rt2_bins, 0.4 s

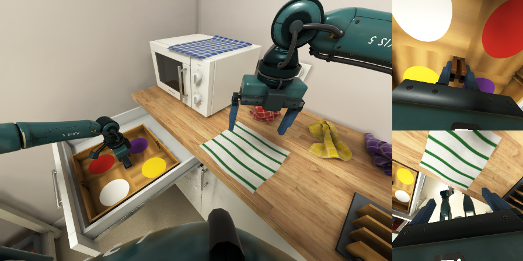R 404 -99 349, 0 0 -100, 0 -100 0, 110. L 456 379 41, 1 0 -100, 65 76 1, 28. Base. Head 8 42. Camera 111 11 584, 74 11 -67, 14 -99 0

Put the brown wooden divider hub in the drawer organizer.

0 128 128 128 128 128 128 0 128 127 124 128 128 128 255 128 128 128 128 128
